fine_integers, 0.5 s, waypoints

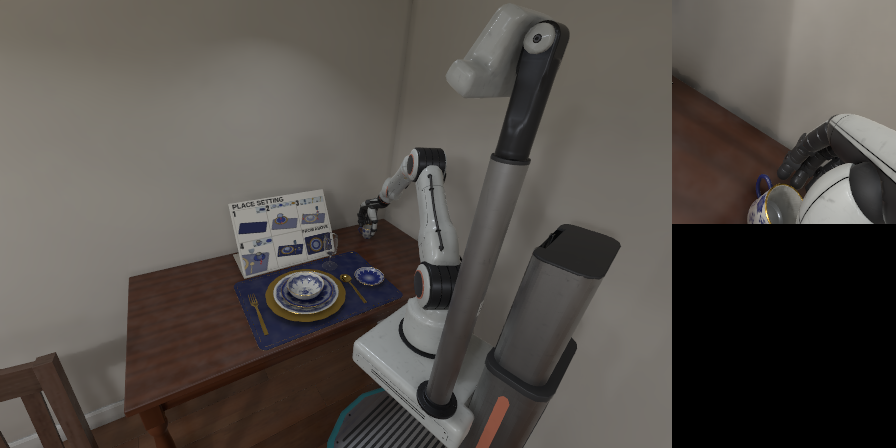R 674 -414 49, 1 0 -100, 96 -29 0, 76, tips 21 18 177, 30 115 178, 6 115 178, -18 116 173, -39 119 155. Base. Camera -213 643 770, 65 -61 -46, -67 -74 4
67400,-41438,4949,25244,18667,86,7561,2144,1820,17659,2962,11531,17799,561,11492,17797,-1752,11616,17268,-3917,11898,15528,0,0,0

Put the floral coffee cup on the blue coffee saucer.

67361,-41469,4212,25227,18631,116,7601,2157,1786,17661,2960,11546,17801,560,11495,17795,-1753,11556,17267,-3914,11896,15530,26,-11,2
